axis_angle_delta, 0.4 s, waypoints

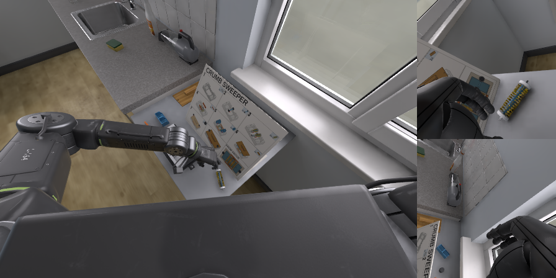R 455 -164 570, 0 0 -100, 100 0 0, 81, tips 13 -10 103, 18 89 104, 3 90 105, -11 90 102, -24 88 86. L 297 -20 86, -1 1 -100, 14 99 1, 30, tips 12 -18 105, 20 -60 105, 6 -60 105, -8 -34 55, -18 -32 50. Base. Head -5 62. Camera 118 -6 652, 47 -4 -88, -9 -100 0

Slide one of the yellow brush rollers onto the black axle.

right position: 0.0 0.0 0.0; rotation: 0.12 -0.99 0.04 0.1; thumb: 0.0 0.0 0.0; ring: 0.0 0.0 0.0
left position: -4.1 -4.7 -3.1; rotation: -0.06 -0.03 1.00 14.6; gripper: 3.0; thumb: 0.0 0.0 0.0; middle: 0.0 0.0 0.0; ring: 0.0 0.0 0.0; little: 0.0 0.0 -0.1
base: 0.0 0.0 0.0
